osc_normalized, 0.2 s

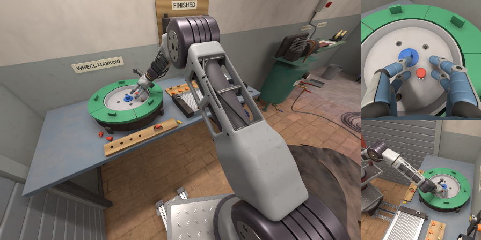R 1003 393 116, 14 71 -69, 98 -20 -1, 34, tips 18 -25 147, 18 25 147, -18 30 148, -18 -31 148. Base. Camera 303 181 551, 69 -8 -72, -11 -99 0

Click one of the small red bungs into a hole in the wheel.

[0.000, 0.000, 0.000, 0.000, 0.000, 0.000, 0.46, 0.000, 0.000, 0.000, 0.000, 0.000, 0.000, 0.000, -0.007, -0.001, 0.000, 0.006, -0.002, 0.000, 0.000, 0.000]
